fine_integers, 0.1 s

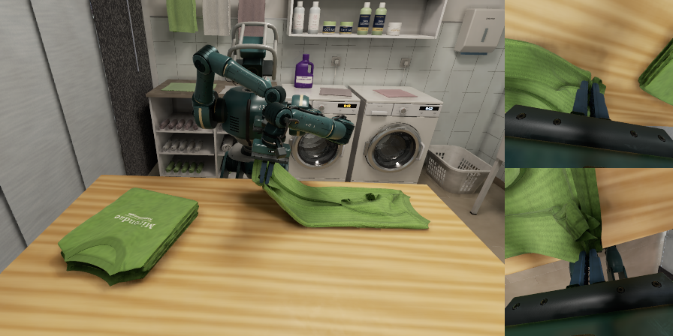R 321 94 174, 2 -16 -99, 14 -98 16, 4. L 537 126 171, 2 -15 -99, 14 -98 15, 6. Base. Camera 1320 216 621, -87 -14 -46, -17 99 2
32131,9370,17379,29746,2179,117,413,53695,12597,17122,29853,2052,171,604,0,0,0

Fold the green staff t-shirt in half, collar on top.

31949,10518,18475,29552,2169,85,131,53601,13697,18218,29659,2042,140,748,-2,0,0
